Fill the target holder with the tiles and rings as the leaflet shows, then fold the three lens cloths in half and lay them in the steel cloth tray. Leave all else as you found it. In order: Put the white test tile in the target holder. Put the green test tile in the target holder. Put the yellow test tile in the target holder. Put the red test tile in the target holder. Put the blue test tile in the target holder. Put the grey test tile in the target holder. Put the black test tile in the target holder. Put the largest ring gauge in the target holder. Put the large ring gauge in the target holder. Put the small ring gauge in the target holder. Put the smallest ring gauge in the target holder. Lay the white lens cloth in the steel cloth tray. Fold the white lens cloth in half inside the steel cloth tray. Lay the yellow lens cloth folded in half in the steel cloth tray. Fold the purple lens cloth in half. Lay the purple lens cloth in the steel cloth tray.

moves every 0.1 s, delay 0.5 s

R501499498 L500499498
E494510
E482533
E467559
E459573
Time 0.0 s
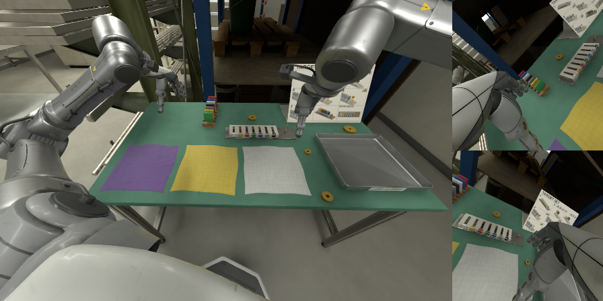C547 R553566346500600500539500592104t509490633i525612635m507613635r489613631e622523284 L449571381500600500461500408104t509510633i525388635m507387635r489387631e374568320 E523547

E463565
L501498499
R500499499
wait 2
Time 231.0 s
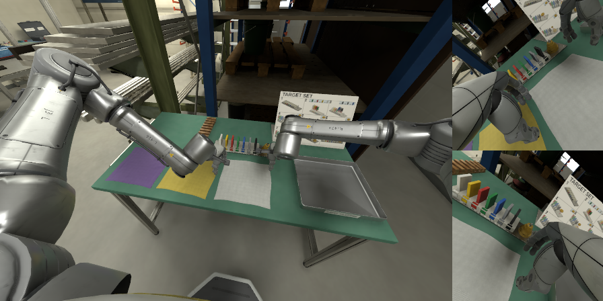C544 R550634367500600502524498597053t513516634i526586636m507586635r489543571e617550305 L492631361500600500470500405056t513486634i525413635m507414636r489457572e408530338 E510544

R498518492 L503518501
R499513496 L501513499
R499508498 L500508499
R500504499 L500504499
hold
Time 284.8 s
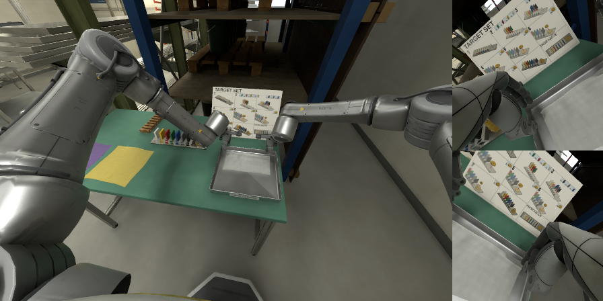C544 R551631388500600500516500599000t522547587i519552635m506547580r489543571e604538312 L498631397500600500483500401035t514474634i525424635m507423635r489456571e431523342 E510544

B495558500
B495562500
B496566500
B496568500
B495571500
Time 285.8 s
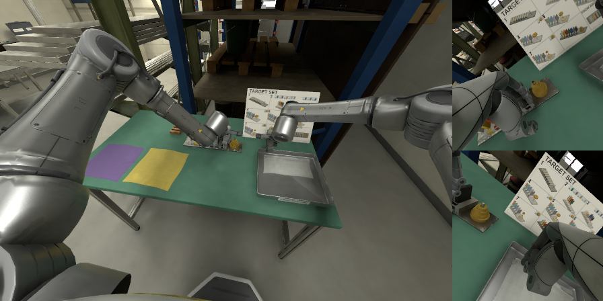C544 R551631388500600500516500599000t522547587i519552635m506547580r489543571e601538313 L499631397500600500483500401035t514474634i525424635m507423635r489456571e428523342 E510544

B495571500
B495568500
B495565500
B495561500
B496557500
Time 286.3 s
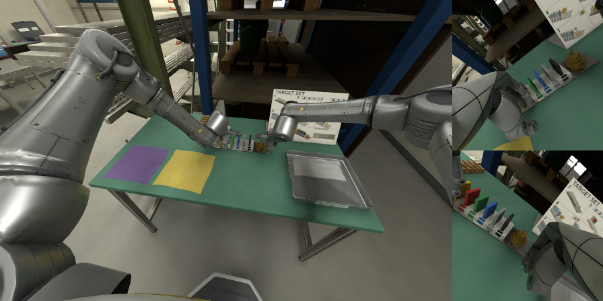C544 R551631388500600500516500599000t522547587i519552635m506547580r489543571e601538313 L499631397500600500483500401035t514474634i525424635m507423635r489456571e428523342 E510544

B497553500
B497549500
B497542500
B497536500
B497531500
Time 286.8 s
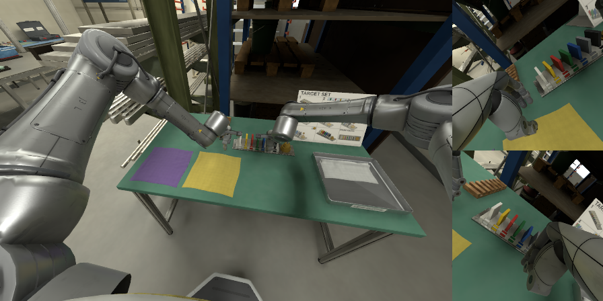C544 R552631388501600500516500599000t522547587i519552635m506547580r489543571e602538313 L499631397501600500483500401035t514474634i525424635m507423635r489456571e429523342 E510544

B498524500
B499518500
B499511500
hold
hold
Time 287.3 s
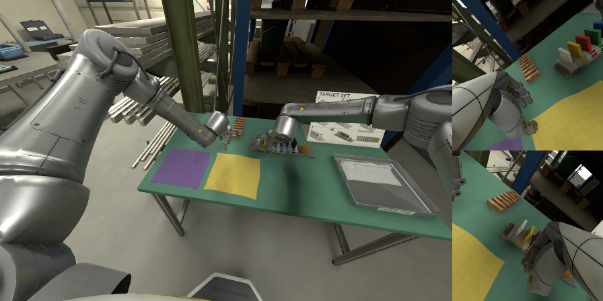C544 R552631388501600500516500599000t522547587i519552635m506547580r489543571e604538312 L499631397501600500483500401035t514474634i525424635m507423635r489456571e431523342 E510544

hold
hold
hold
hold
Rt500501502i499503501m500500501
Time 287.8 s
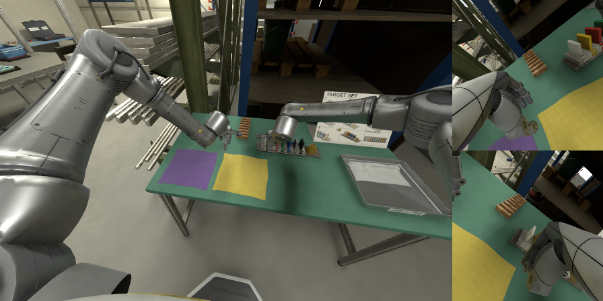C544 R552631388501600500516500599000t522547587i519552635m506547580r489543571e606538312 L499631397501600500483500401035t514474634i525424635m507423635r489456571e433523342 E510544

Rt498500516i499518504m500501512
Rt494483540i501533505m499511534
Rt488453544i503548501m499541550
Rt489447529i506539498m500556541
Rt493459509i506524497m501548520
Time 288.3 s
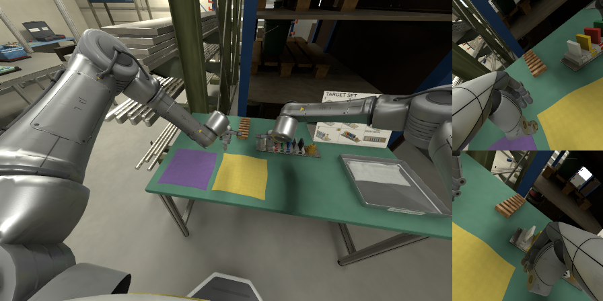C544 R551631388500600500516500599000t522547587i519552635m506547580r489543571e605538312 L499631397500600500483500401035t514474634i525424635m507423635r489456571e432523342 E510544

Rt497481499i505513497m502530504
Rt499492499m501514500
hold
Rt501505501i500498500m500494500
R500501499t501509501i500494500m500489500 L500501499e500508502
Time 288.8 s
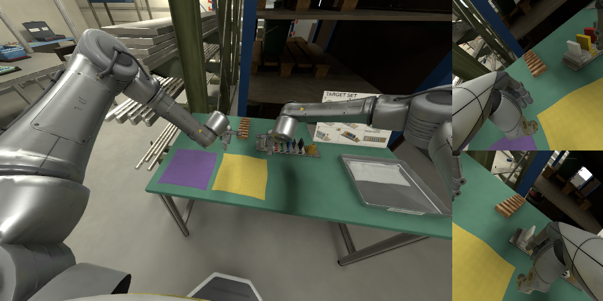C544 R551631388500600500516500599079t511502635i522603637m505592634r489543571e605538312 L499631397500600500483500401035t514474634i525424635m507423635r489456571e432523342 E510544

R500503498t502511500i500491500m500488500 L500503499e496511502
R499506498t502510500i500491500m500490500 L499506499e496515503
R498507498501501500500t502509500i500490500m500490500 L500507499501501500500e497516503
R498508498t502509500i500490500m500490500 L500508499e499512502
R499508498t502510500i500489500m500489500 L499508499
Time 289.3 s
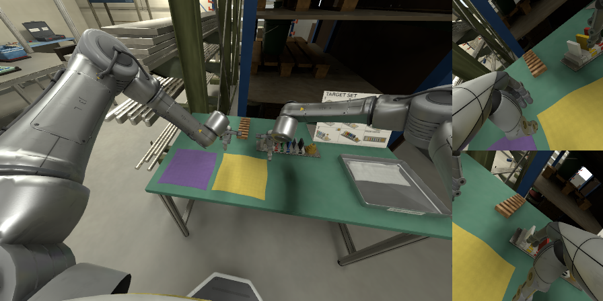C544 R551631388500600500516500599100t509493634i526610636m507608636r489543571e605538312 L499631397500600500483500401035t514474634i525424635m507423635r489456571e431524342 E510544

R499507498t502510500i500489500m500489500 L500508498
R499507498t502510500i500489500m500489500 L500508498
R499508498500501500500t502510500i500489500m500495500 L500508499500501500500
R499508498t501508500i500495500m500495500 L500508499
R499508498501501500500t500502500i500495500m500497500 L499508499
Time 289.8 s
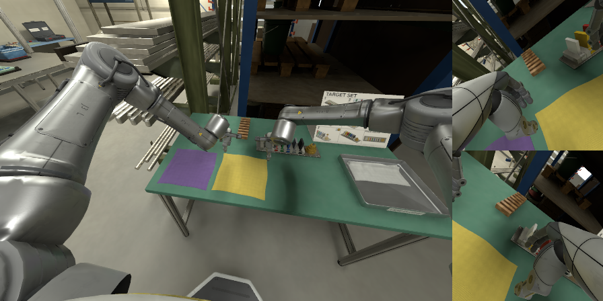C544 R551635388500600500517499598067t512509634i526594635m507591636r489543571e604540313 L499634397500600501482501402035t514474634i525424635m507423635r489456571e430529343 E510544

R499507498t500502500m500497500 L499508499501500500500
R499507498t500504499i500496499m500497499 L500508499
R499508499t500499500i500499500m500499500 L500508499
R499508499t500501500i500499500m500499500 L499508499500501500500
R499508498501501500500t500507499i499496500m500496499r500500499 L500508499
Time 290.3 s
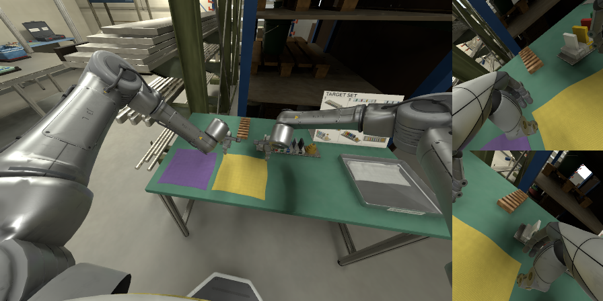C544 R550640387500600500518500598040t514523634i526579636m507579636r489543571e603543314 L499639397500600501481501402035t514474634i525424635m507423635r489456571e429534343 E510544

R499508497t500501500i500501500m500501500r500500501 L500508499
R499507498i500501500r500500501 L500508498e502509501
R499507498m500503501r500500501 L500508498501501499500e503508501
R499508498 L500508499e502510501
R499508498500501500500 L500508499
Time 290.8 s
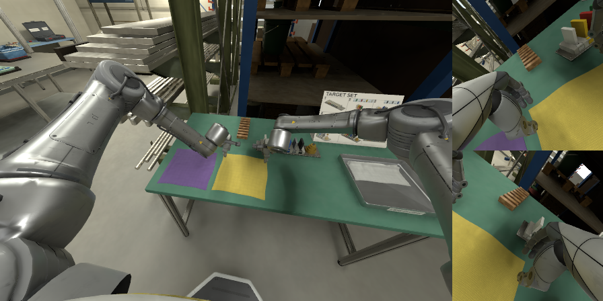C544 R550644387500600501519499598036t514524634i526576635m507576635r489543571e602547314 L499644397500600501481501402035t514474634i525424635m507423635r489456571e429538344 E510544

R499507498 L499507499
R499506498501501500500 L500506499
R500504499 L500503499
R500502499 L500502499
hold
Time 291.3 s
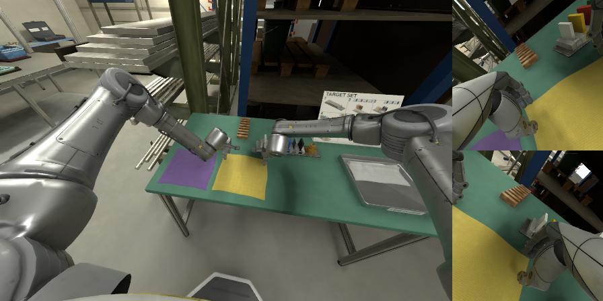C544 R549649387500600502520498598035t514525634i525576635m507577636r489543572e601550315 L499649397501600502480502402035t514474634i525424635m507423635r489456571e430543344 E510544

hold
hold
R499500498 L500500499
R499501498 L500501499
R500502499 L500501499
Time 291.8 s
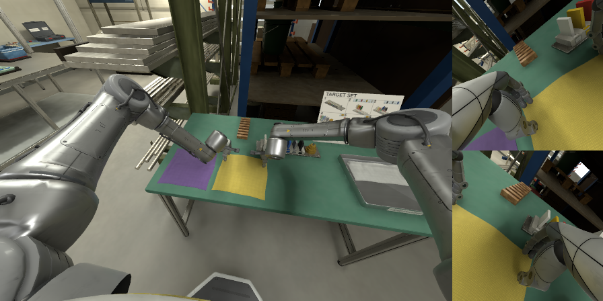C544 R549652387500600502521498598035t514525634i525576635m507577636r489543572e600552315 L499652397501600502480502402035t514474634i525424635m507423635r489456571e430545344 E510544

R500502499 L500501499
R500502499 L500502499
R500502499
R500503499
L500501499
L500502499t500501501
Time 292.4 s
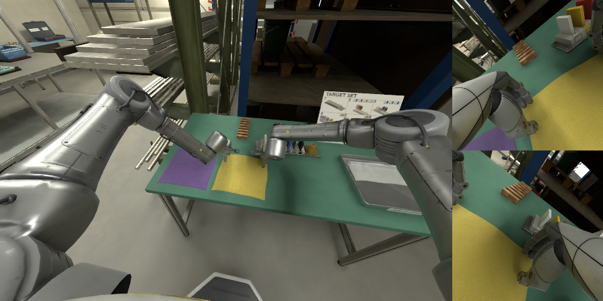C544 R549653387500600502521498598035t514525634i525576635m507577636r489543572e600553315 L499653397501600502480502402035t514474634i525424635m507423635r489456571e430546344 E510544

Rt500500501
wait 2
Lt500502500
Rt501503500i500497500m500496500 L500502499501501500500t500497500i500502500m500503500
R500502499t501506500i500495500m500494500 Lt501495500i500504500m500505500
Lt501496500
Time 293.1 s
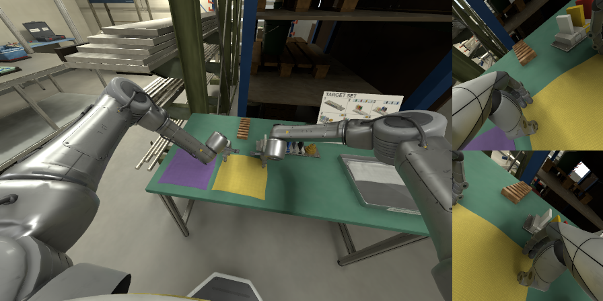C544 R549653387500600502521498598035t514525634i525576635m507577636r489543572e599553316 L499653398501600502480502402034t515474634i525424635m507423635r489456571e430547345 E510544

Rt501506500i500495500m500494500 Lt501495500i500504500m500505500
Rt500502499i500495500m500494499 Lt501494500i500504500m500505500
Ri500495500m500494500 Li500504500m500505500
Ri500495500m500495500 Lt501493499i500504500m500505500
Ri500495500m500495500 Lt501492499i500504500m500505500
R500502499t500501500i500495500m500494500 Lt501492499i500504500m500505500
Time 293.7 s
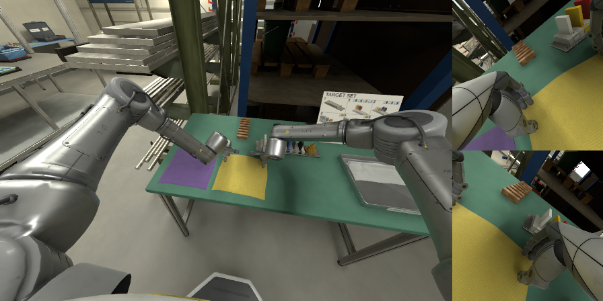C544 R549653387500600502521498598029t515526635i525571635m507571636r489543572e600553316 L499653398501600502479502402029t515473634i525427635m507428635r489456571e430547345 E510544

Ri500495500m500494500 L500502500t501492499i500504500m500505500
R500503499i500495500m500494500 Lt502491499i500504500m500505500
R500503499i500494500m500498499 Lt502491499i500505500m500505500
Ri500494500 Lt501495499i500505500m500505500
Ri500494499 Li500505500m500505500
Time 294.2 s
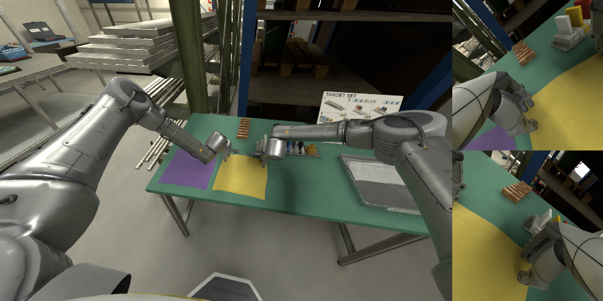C544 R549653387500600502521498598022t514526634i526564636m507563636r489543572e600553316 L499653398501600502479502402021t515472635i525434635m507436635r489456571e430546345 E510544

Rt501504500m500499500 Li500505500m500505500
Rt501509499i499497499m500497499r500500499 Li500505500m500505500
Rt501515497i499497498m500494497r500500497 Li500505500
Rt502519496i498495498m499492497 Lt501494499i500504499m500501499
Rt502517496i499495498r500500497 Lt502488498i499503499m499503498r500500499
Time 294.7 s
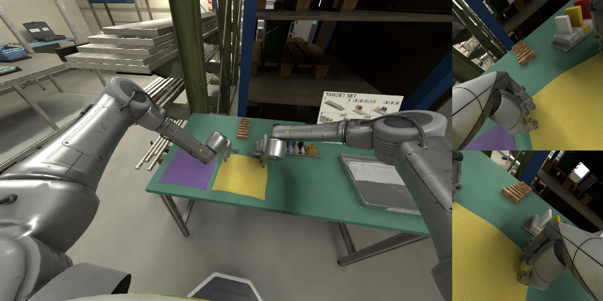C544 R549653387500600502521498598016t514526634i526556636m507559635r489543572e600553316 L499653398501600502479502402013t515471635i525440635m507443635r489456571e430546345 E510544

Rt501512497m500497499r500500497 L500503500t502482496i499504498m499505497r500500497
R500499499500500500500t499494502i501503502m501504503r500500503 L500500500500500500500t503478495i499502499m499507497
Rt499494502i501501501m501501503 L500499500t502481495i500502499r500500497
Rm500500503 Lt501486496r500500497
Rt500499501i500501501m500501501r500500501 Lt501487496i499502499r500500497
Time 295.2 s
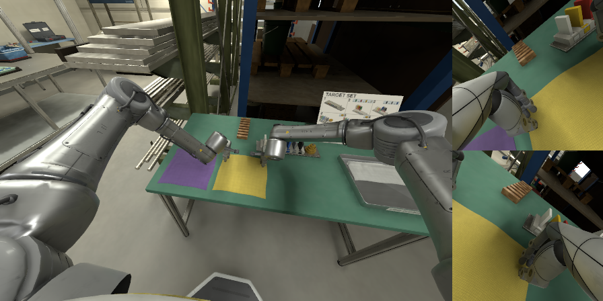C544 R549654387500600502521498598000t517538632i524550633m506553632r489543569e600553316 L499653398501600502479502402006t515472635i525449635m507449635r489456571e430546345 E510544

Rt500507499i499498499m500499499r500500498 Lt501486496i499502499r500500497
Rt501513497i498495498m500496497r500500497 Lt501487496r500499497
R500497499t501514496i498495498m499494497r500500497 L500496499t501487496r500499497
R500494499t501513496r500500497 L500494499t501486496i499503499r500499497
Rt501512496i499495498r500500497 L500494499t501486496r500499497
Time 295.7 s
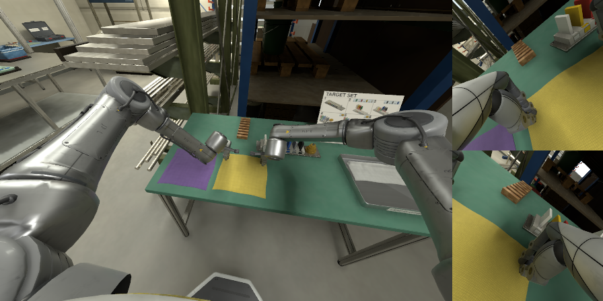C544 R549654387500600502521498598000t516536633i526551635m507552635r489543572e600553315 L499653397501600502479502402000t517461634i524452633m506453633r489456567e430546344 E510544

Rt501512497r500500497 Lt501487496
R500498499t501512497r500500497 Lt501490496i500500499m500498499r500499498
Rt501511497i498498499m500499499r500501497 Lt500498500i501497501m501495501r500499499
Rt501512496r500501497 Lt500499500i501497501r500500501
Rt500505499i499501500m501502501r500501497 Lr500501503
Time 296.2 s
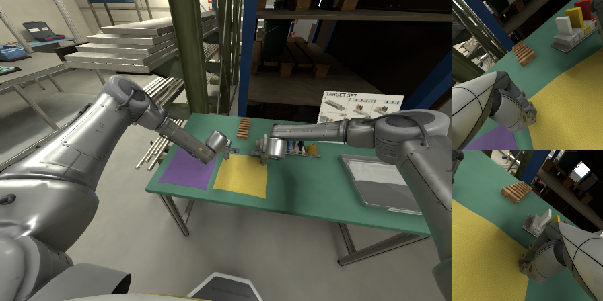C544 R549652386500600502521498598000t517541633i524550634m506549633r489543568e600552315 L499652397501600502479502402000t517461634i524451634m506453633r489455562e429545344 E510544

Rt500502499i501506502m501504501r500500499 Lt500499499i502492502m500497501r500501504
R500499499t499494500i502512502m501513502r500499503 Lt499506500i502488502m500488502r500501505
Rt497484500i502523502m501519502r500499506 L500499500t498514500i501478501m500479501r500501506
R500499500t497480500i502524500m500520500r500499506 Lt497517500i501477501m500477500r500501506
R500498500499500500500t498486500i500517499m500517500r500500506 L500499500499500500500i500482498m500484499r500501505
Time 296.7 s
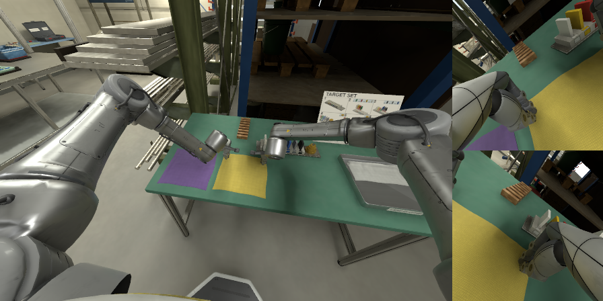C544 R549652387500600502521498598000t517542634i525551634m506550633r489544563e600552315 L499651397501600502479502402000t517460634i525449635m507448634r489454561e429545344 E510544

R500498500i499510498 Lt499506500i499490499m500492500
R500498501 L500499500i499496499
R500499500499499500500r500500501 L500499500499499501500
R500499500 L500499501
R501498500
